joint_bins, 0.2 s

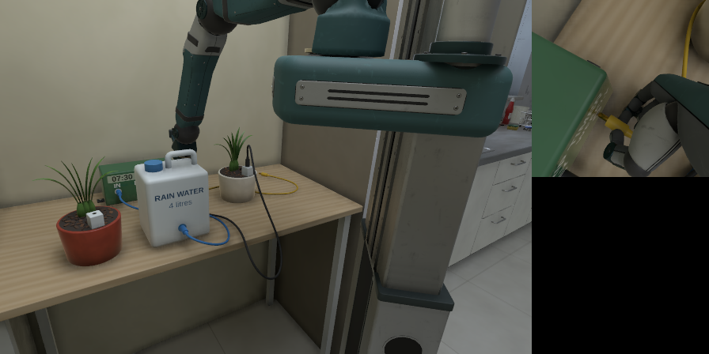R joints 36 86 71 5 113, 566 -341 37, 71 17 -69, -53 -52 -67, 3, tips 18 35 106, 18 59 108, 7 46 62. Torso joints 894. Base. Camera 86 575 466, 14 -92 -35, -98 -17 4

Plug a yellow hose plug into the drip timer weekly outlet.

128 129 124 131 128 0 128 128 128 128 128 128 128 128 128 128 128 128 128
